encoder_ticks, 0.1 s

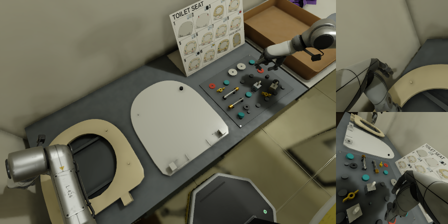R joints 5 72 -30 108 81 -37 -27, 505 -436 71, 2 1 -100, 69 72 3, 15, tips 16 29 122, 18 73 123, 7 47 80, -11 44 71. L joints 22 36 -8 73 2 -80 73, 636 595 69, 0 0 -100, -38 -92 0, 87, tips 10 1 134, 26 -103 135, 7 -103 135, -11 -43 72. Torso joints 844. Base. Camera 295 226 711, 40 -22 -89, -56 -83 -4
2108,2871,1706,3282,2972,1625,1741,15,16,29,122,18,73,123,7,47,80,-11,44,71,2298,2452,1953,2875,2073,1138,2879,87,10,1,134,26,-103,135,7,-103,135,-11,-43,72,844,0,0,2048

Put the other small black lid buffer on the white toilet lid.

2067,2899,1731,3251,3055,1645,1655,14,16,30,123,18,73,123,7,47,81,-11,44,71,2299,2452,1952,2872,2072,1139,2879,87,10,0,134,26,-103,136,6,-103,135,-11,-44,72,844,0,0,2048
